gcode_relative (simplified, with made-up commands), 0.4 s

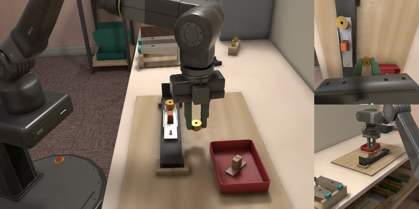R 737 -114 69, 0 0 -100, 88 48 0, 24. Camera 889 -666 482, -35 77 -53, 92 38 -6

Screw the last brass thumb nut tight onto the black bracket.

G91 G1 X-39.7 Y-26.8 Z19.2 A0.0 B-0.1 C23.6 S18.1
